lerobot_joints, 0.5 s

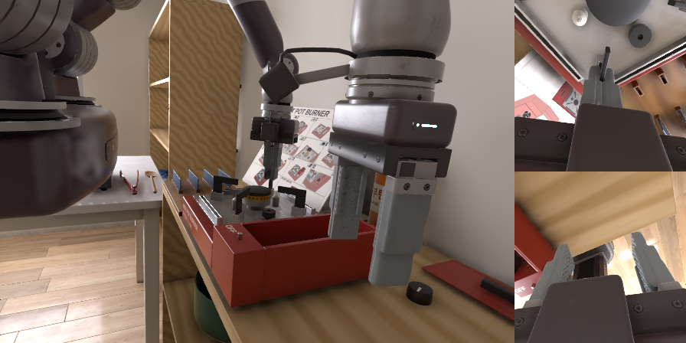R joints 23 2 44 103 0 31 -8, 350 -313 149, 0 0 -100, -26 -97 0, 69. L joints -14 37 13 97 0 33 -121, 464 86 114, -1 0 -100, -71 71 0, 3. Torso joints 721. Base. Camera 158 -492 262, 41 88 -22, 91 -41 7
{"right_j1.pos": 23.1, "right_j2.pos": 2.2, "right_j3.pos": 44.2, "right_j4.pos": 102.5, "right_j5.pos": -0.3, "right_j6.pos": 31.3, "right_j7.pos": -7.8, "right_grip.pos": 73, "left_j1.pos": -14.2, "left_j2.pos": 37.2, "left_j3.pos": 12.7, "left_j4.pos": 97.1, "left_j5.pos": 0.3, "left_j6.pos": 33.4, "left_j7.pos": -121.2, "left_grip.pos": 3, "t1.pos": 720.6, "forward.pos": 0.0, "left.pos": 0.0, "turn_left.pos": 0.0}

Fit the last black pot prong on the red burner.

{"right_j1.pos": 23.1, "right_j2.pos": 2.1, "right_j3.pos": 44.2, "right_j4.pos": 102.5, "right_j5.pos": -0.3, "right_j6.pos": 31.3, "right_j7.pos": -7.8, "right_grip.pos": 73, "left_j1.pos": -14.5, "left_j2.pos": 38.3, "left_j3.pos": 13.6, "left_j4.pos": 97.0, "left_j5.pos": -1.1, "left_j6.pos": 31.0, "left_j7.pos": -119.6, "left_grip.pos": 0, "t1.pos": 720.6, "forward.pos": 0.1, "left.pos": 0.0, "turn_left.pos": 0.0}
